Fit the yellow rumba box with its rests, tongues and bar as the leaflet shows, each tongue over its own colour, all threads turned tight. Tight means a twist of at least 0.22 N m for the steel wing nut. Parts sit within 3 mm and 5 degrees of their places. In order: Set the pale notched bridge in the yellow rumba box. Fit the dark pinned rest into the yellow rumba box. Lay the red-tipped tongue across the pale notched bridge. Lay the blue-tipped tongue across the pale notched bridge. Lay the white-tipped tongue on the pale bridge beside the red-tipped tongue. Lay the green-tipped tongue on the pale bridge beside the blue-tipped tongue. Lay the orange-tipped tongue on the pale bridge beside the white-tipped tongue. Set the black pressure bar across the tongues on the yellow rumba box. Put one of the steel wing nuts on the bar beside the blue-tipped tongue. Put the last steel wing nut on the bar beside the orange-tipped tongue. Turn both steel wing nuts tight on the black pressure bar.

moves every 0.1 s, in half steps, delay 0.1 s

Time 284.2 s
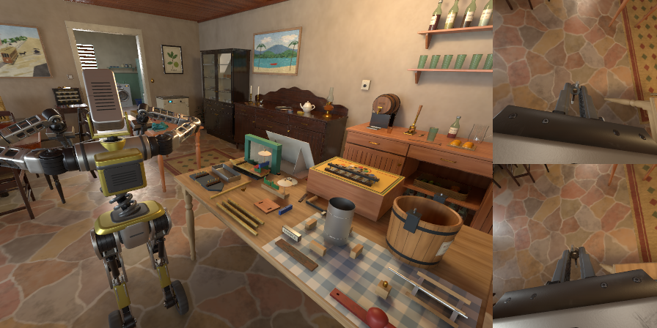C523 R320604606458584535563500578017e401583614 L249604549475584548589500545017e224585466

B562504558
B558503554
B552502549
B546502543
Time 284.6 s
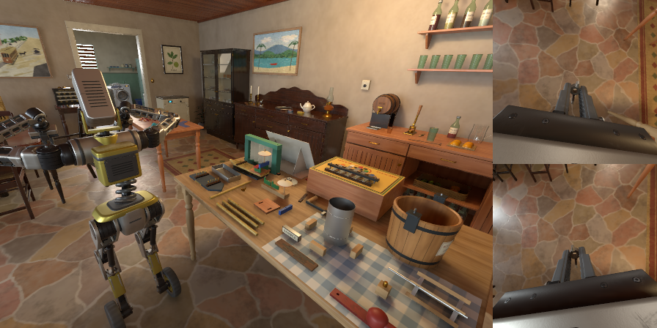C523 R282604618452584527549500587017e363583640 L222605550468584543580500560017e213585464

B539502537
B532501530
B524500523
R504498499 L502498502 B516500515
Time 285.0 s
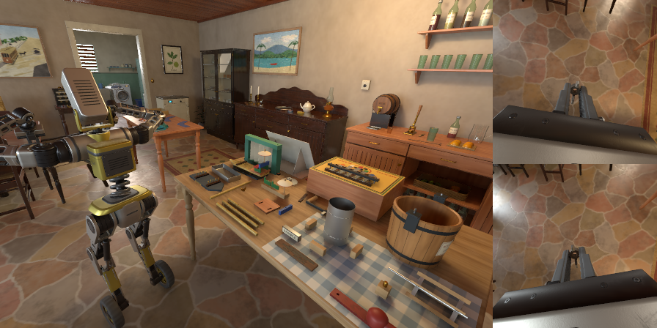C523 R259604622450584522539500592017e340583651 L206605548463584539573500568017e207585462

R504498499 L502498502 B508500507
B504500499
B507500492
B514500484
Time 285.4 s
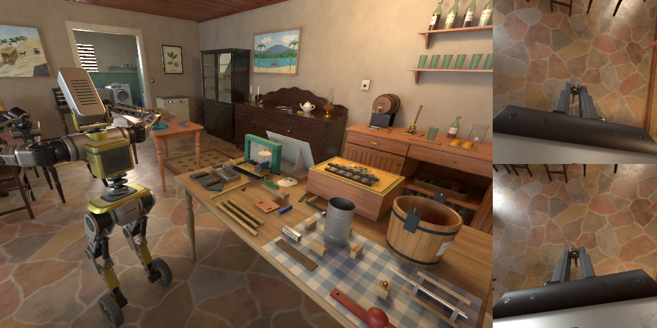C523 R255604623449584521538500593017e337583653 L203604549462584539572500569017e204585464

B522499476
R498502502 L498502502 B529499469
L501500504500502500500 B536499462
R500502502 B542499456
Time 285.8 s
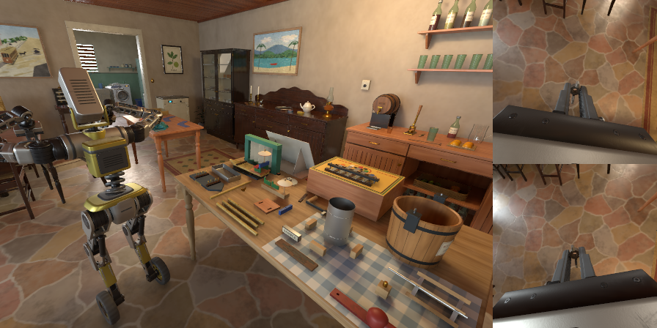C523 R255604634451583525545500589017e339583658 L197604564466584542577500563017e189585481

R500502502498502500500 B547498450
B552497444
R502500502500500500500 B556496438
B561496434
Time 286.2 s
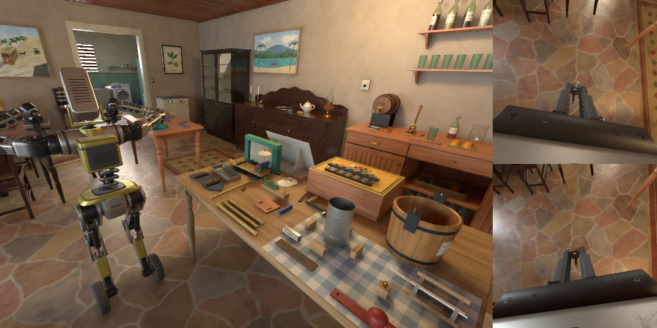C523 R256604656455583532559500580017e344583666 L188604596473584547587500549017e166585518

B564496430
B567496427
L500500502 B569495425
B571495424
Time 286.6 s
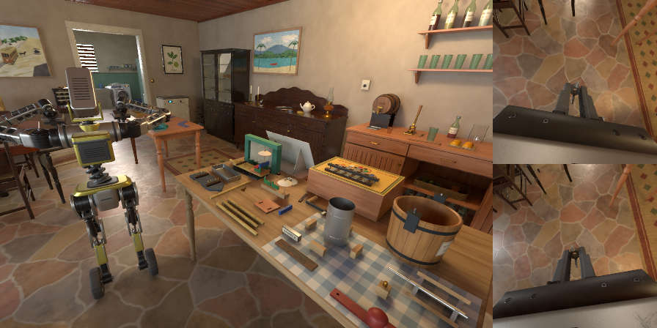C523 R264604685464583541575500566017e352583676 L184604640484584552595500530017e146585570

B572495422
B572495422
L502500500 B571495422
B570495424
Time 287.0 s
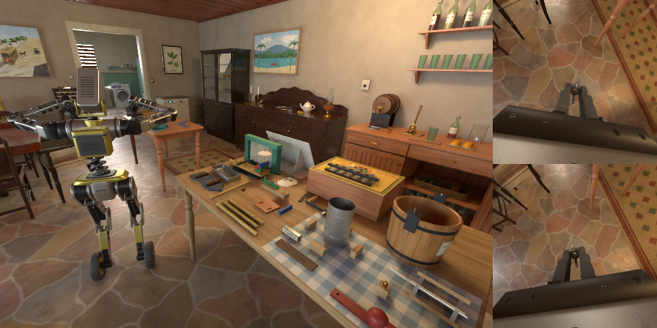C523 R279604713474584549588500547017e362583684 L191604689497584554600500506017e138585630

B568495426
B566495428
B563496432
B559496436
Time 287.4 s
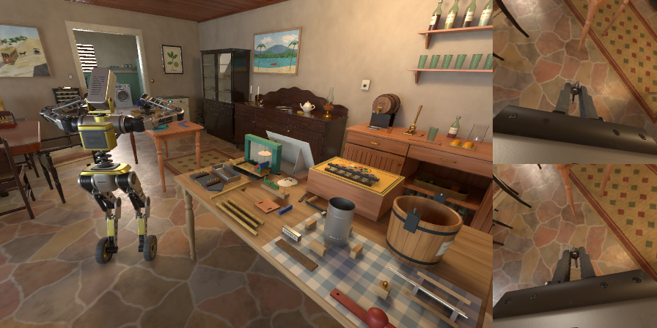C523 R300604737486584553597500526017e374583689 L209604732509584553599500484017e143585685

B554497441
L500498498 B549498446
B544498452
B538498458
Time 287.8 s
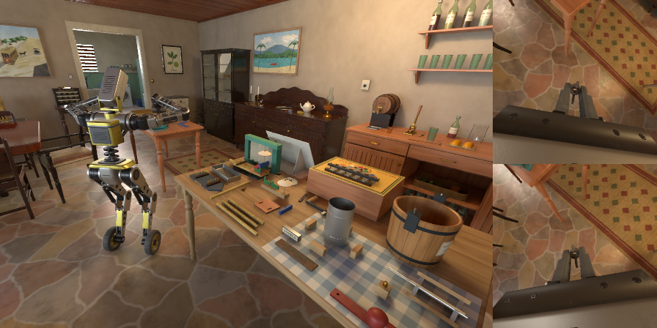C523 R319604751495584555600500508017e383583692 L229604763518584551594500467017e154585726

R500500500 B532499465
B526500472
B519500480
R498498498 L498500498 B512500487
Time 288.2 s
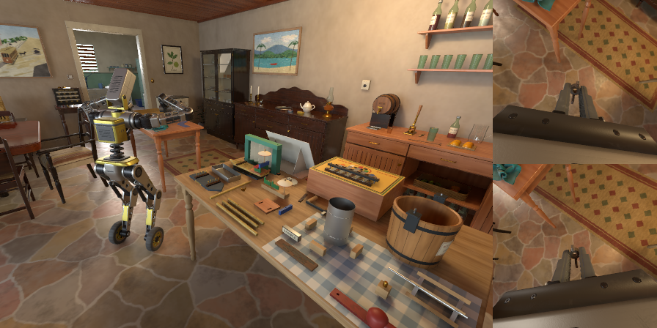C523 R331604758501584555600500498017e388583692 L242604779523584549591500458017e164585747

R498498498 L497498496
B503500498
B505500497
B510500494
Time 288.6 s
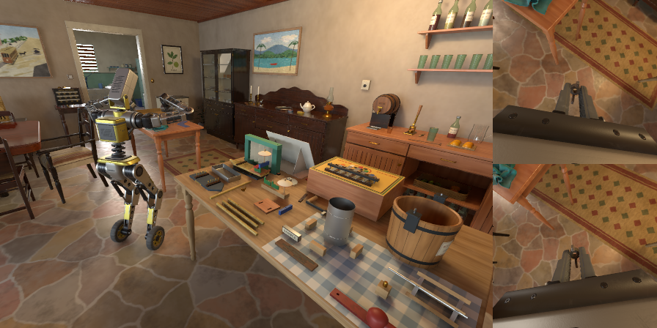C523 R332604759502583555600500497017e389583693 L244604781524584549590500456017e165585750

B515500492
B520500490
B525500487
B529499485
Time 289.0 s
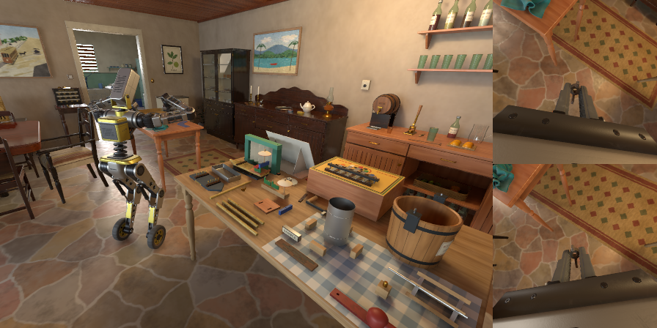C523 R337604764503583555600500494017e392583697 L249604788525584548589500454017e169585761

B533499483
B536499480
B540499478
B544499476
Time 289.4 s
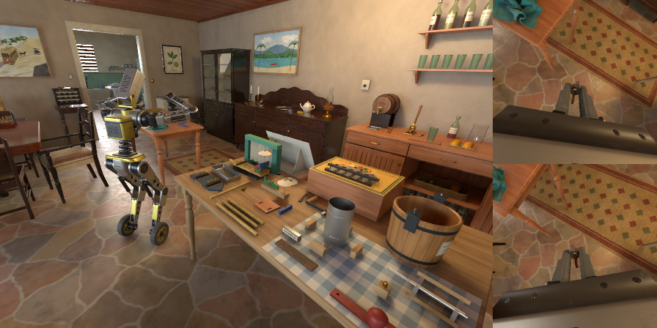C523 R346604774506583555599500488017e398583704 L260604803528584547586500449017e179585781

B548499475
B551499473
R502500500 B555499471
B558499469
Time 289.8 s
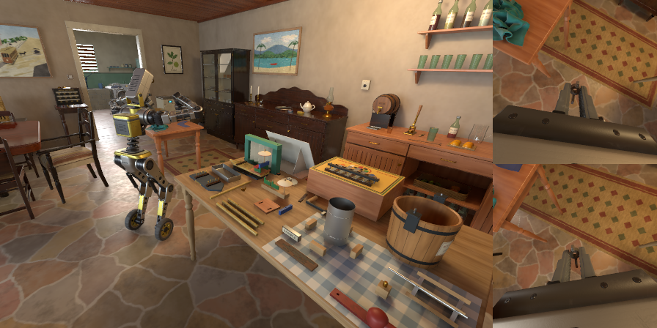C523 R360604788511583554598500481017e407583714 L277604824531584544582500442017e195585809

L502502502 B560498467
B562498466
B565498465
B568498464
